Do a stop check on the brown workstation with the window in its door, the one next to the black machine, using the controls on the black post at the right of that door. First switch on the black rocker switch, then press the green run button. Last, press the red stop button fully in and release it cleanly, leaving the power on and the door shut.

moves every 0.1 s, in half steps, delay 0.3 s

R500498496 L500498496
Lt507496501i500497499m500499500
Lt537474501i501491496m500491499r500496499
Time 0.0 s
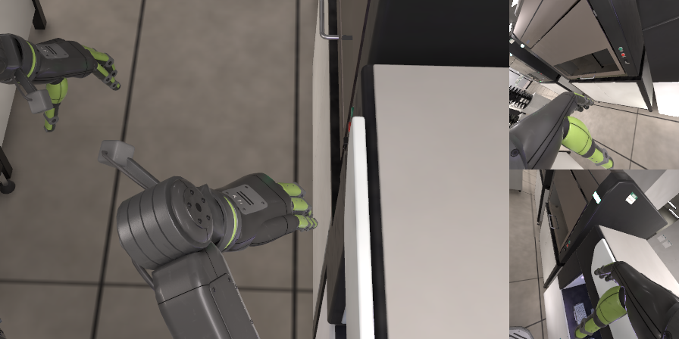C559 R499696345499600499573501568096t515488623i521606624m504606625r487607622l472604602e511682266 L436737422500600500428500431096t515512623i521394624m504394625r487393622l472396602e354724387

Lt557443487i503475486m500478495r499487495l497496497
Lt548419466i505470479m500462483r497472485l494491493
Lt508415454i504473478m500466480r496470480l490484486
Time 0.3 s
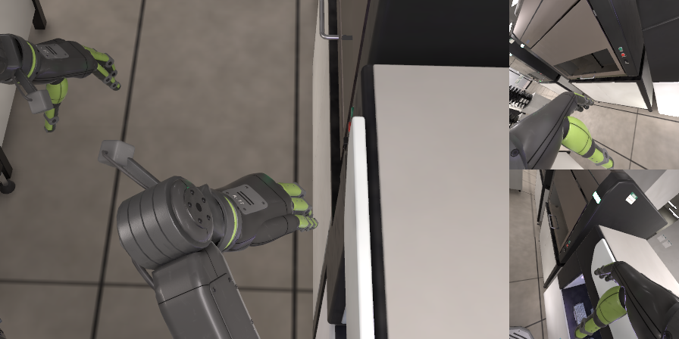C559 R499696345499600499573501568096t515488623i521606624m504606625r487607622l472604602e511682266 L436737422500600499427499431096t521509624i521393624m504393625r487393622l472396602e354724387

Lt485442465m500480484l491484485
Lt480471483i501495495m500492492r498491492l495493493
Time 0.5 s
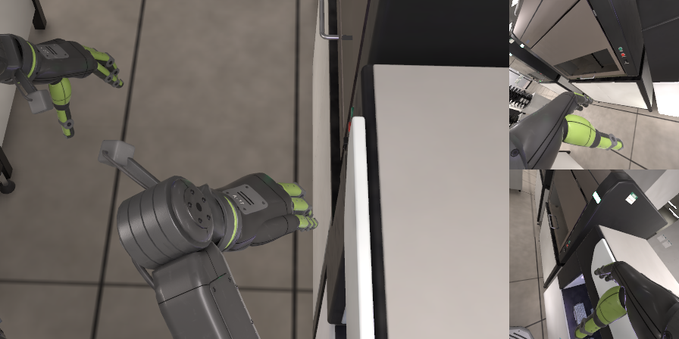C559 R499696345499600499573501568096t515488623i521606624m504606625r487607622l472604602e511682266 L436737422500600499427499431080t566472618i523378616m504376622r487383618l470394601e354724387

Li501498498m501499499l498498497
Lt495503506i502507507m500524517r500512510l499502501
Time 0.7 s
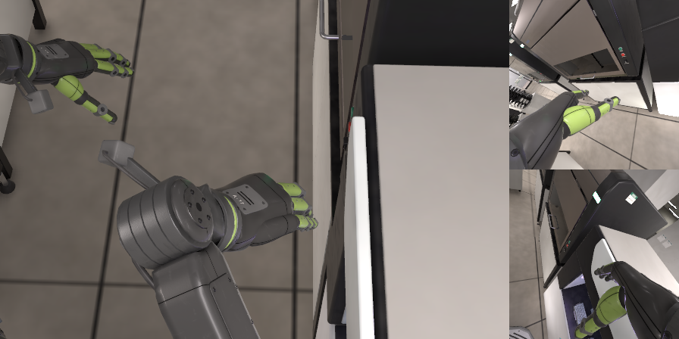C559 R499696345499600499573501568096t515488623i521606624m504606625r487607622l472604602e511682266 L436737422500600499427499431043t574415585i526362603m504352607r484362604l464385594e354724387

Lt491511513i502518514m501582518r503561522l502526514
Lt484517516i502524517m501605477r506598492l511566505
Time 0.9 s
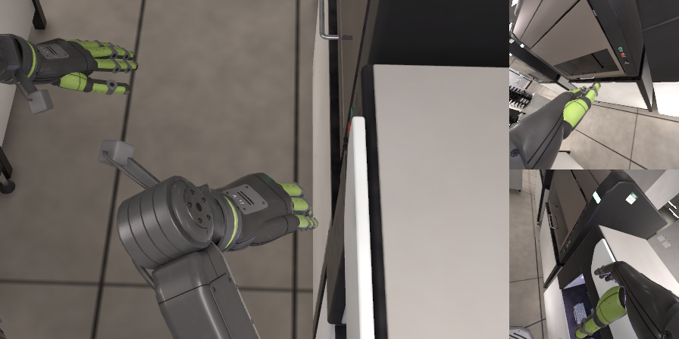C559 R499696345499600499573501568096t515488623i521606624m504606625r487607622l472604602e511682266 L436737422500600499427499431031t561400576i526360601m504348603r483356599l462381590e354724387

Lt477518514i502515509m501575440r506584449l516576470
Lt483510505i501511505r503539441l511547450
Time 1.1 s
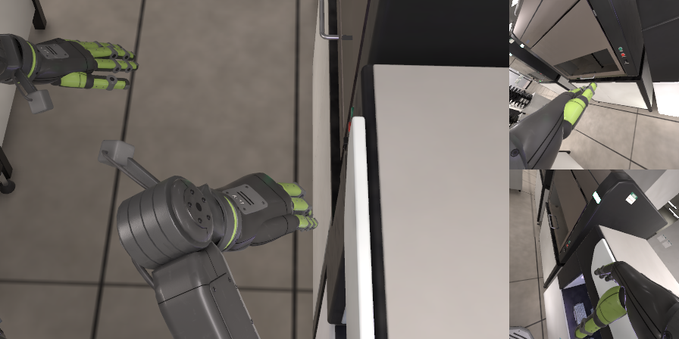C559 R499696345499600499573501568096t515488623i521606624m504606625r487607622l472604602e511682266 L436737422500600499427499431022t557401581i527364605m504366617r483366608l461384593e354724387

Lt491503498i500508504l507512464
Lt498502498m500500495
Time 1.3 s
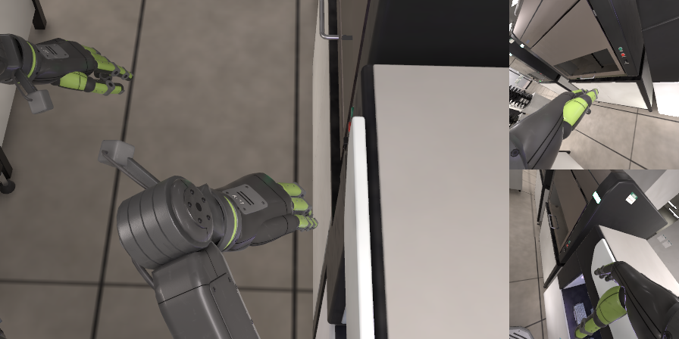C559 R499696345499600499573501568096t515488623i521606624m504606625r487607622l472604602e511682266 L436737422500600499427499431000t542415594i529382618m505458587r489457593l471451594e354724387

Lt500503501r500500497l501499495
L502504495502504495500t500503502l500499497
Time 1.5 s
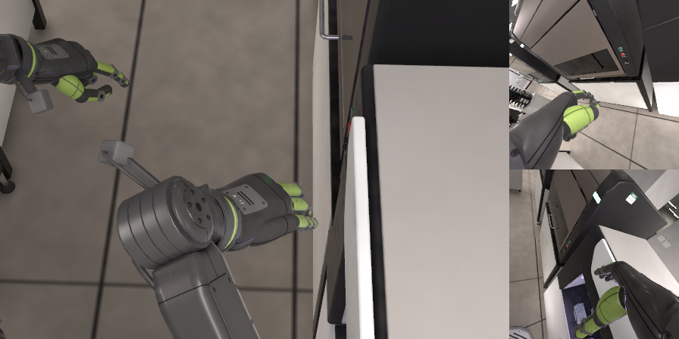C559 R499696345499600499573501568096t515488623i521606624m504606625r487607622l472604602e511682266 L436737422500600499427500431000t534419595i529386619m505460566r490463564l477464563e354724387

L506516493506508489500t500502501
L512532492511512480500l500500499
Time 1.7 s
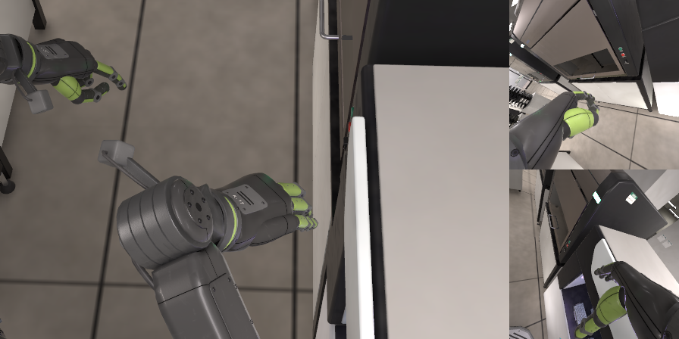C559 R499696345499600499573501568096t515488623i521606624m504606625r487607622l472604602e511682266 L436737422500600499427500431000t533419593i529389621m505460564r490463560l478463558e354724387

L520546491512516473500
L530554493513520470500
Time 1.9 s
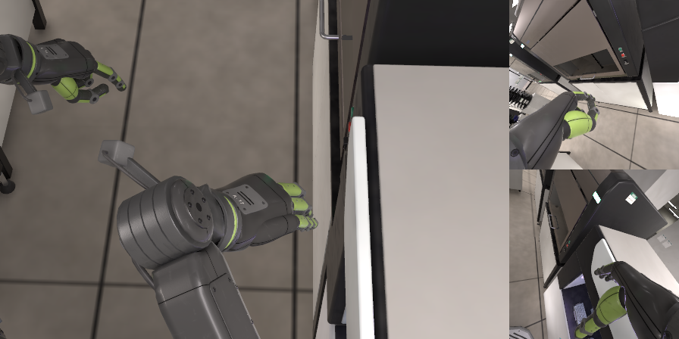C559 R499696345499600499573501568096t515488623i521606624m504606625r487607622l472604602e511682266 L436738422502600500426502433000t533421595i529390622m505460564r490463559l478463555e353729388

L539558498515520469500
L548562504515520469500
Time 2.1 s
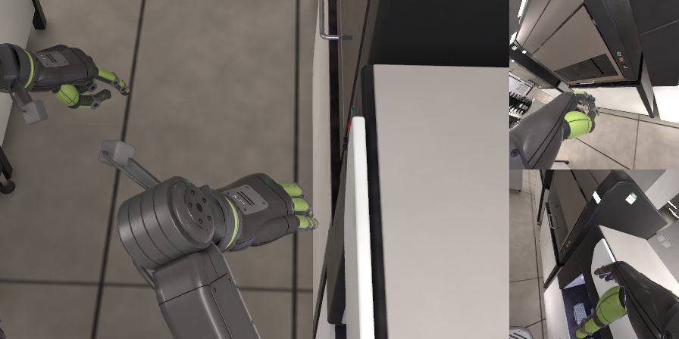C559 R499696345499600499573501568096t515488623i521606624m504606625r487607622l472604602e511682266 L438743421511599504424511437000t533422595i529390622m505460564r490463559l478463555e351741390

L556566507515520469500
L562570511515520469500
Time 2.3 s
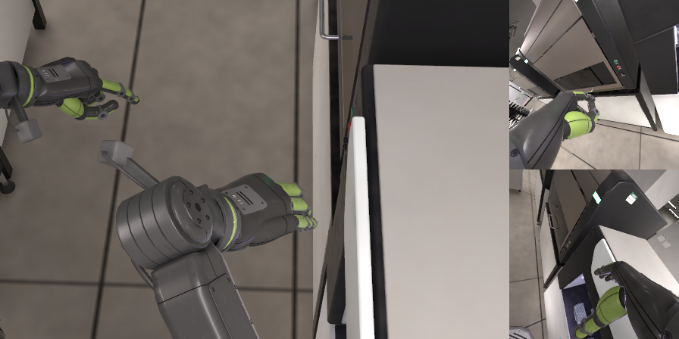C559 R499696345499600499573501568096t515488623i521606624m504606625r487607622l472604602e511682266 L443750421526596508421526445000t533422595i529390622m505460564r490463559l478463555e352756392

L569572517515520469500e524600480
L573574522513518470500
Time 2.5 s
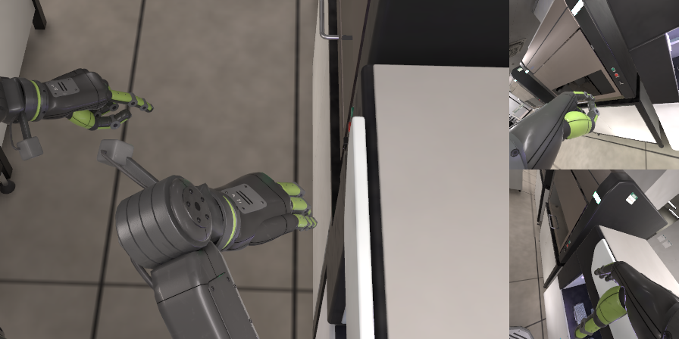C559 R499696345499600499573501568096t515488623i521606624m504606625r487607622l472604602e511682266 L448756422534593510420535451000t533422595i529390622m505460564r490463559l478463555e355769392

L577572524513516470500
L580572527512516473500
